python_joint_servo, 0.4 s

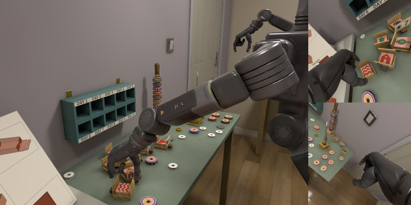R joints 110 76 -78 109 100 -80 7, 420 -321 405, 0 0 -100, 87 50 0, 35, tips 15 13 124, 15 81 126, 6 43 74, -10 40 66, -22 39 59. L joints 89 116 -119 99 53 -29 50, 220 674 71, 0 0 -100, -75 -66 0, 43, tips 15 -7 124, 15 -87 125, 6 -43 74, -10 -41 65, -21 -39 59. Torso joints 307. Base. Camera -317 993 499, 73 -61 -29, -64 -77 -1
right.servo_j([1.918, 1.318, -1.361, 1.904, 1.754, -1.389, 0.123])
right.gripper.move(0.035)
right.move_thumb(0.015, 0.013, 0.124)
right.move_index(0.015, 0.081, 0.126)
right.move_middle(0.006, 0.043, 0.074)
right.move_ring(-0.010, 0.040, 0.066)
right.move_little(-0.022, 0.039, 0.059)
left.servo_j([1.548, 2.025, -2.070, 1.732, 0.929, -0.498, 0.870])
left.gripper.move(0.043)
left.move_thumb(0.015, -0.007, 0.124)
left.move_index(0.015, -0.087, 0.125)
left.move_middle(0.006, -0.043, 0.074)
left.move_ring(-0.010, -0.041, 0.065)
left.move_little(-0.021, -0.039, 0.059)
torso.move(0.307)
base.move(0.000, 0.000, 0.000)

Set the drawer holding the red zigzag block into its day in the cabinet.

right.move_thumb(0.014, 0.012, 0.124)
right.move_middle(0.006, 0.044, 0.073)
right.move_ring(-0.010, 0.040, 0.065)
right.move_little(-0.021, 0.039, 0.059)
left.servo_j([1.592, 1.995, -2.167, 1.698, 0.850, -0.454, 0.948])
left.gripper.move(0.044)
left.move_ring(-0.010, -0.041, 0.066)
